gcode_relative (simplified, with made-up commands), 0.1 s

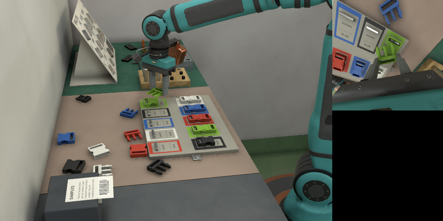R 514 -311 66, 0 0 -100, 58 -82 0, 46. Camera 756 857 614, -20 -86 -47, -97 23 -1

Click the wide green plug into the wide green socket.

G91 G1 X-10.3 Y1.2 Z-0.5 A0.0 B0.0 C-7.9 S31.5
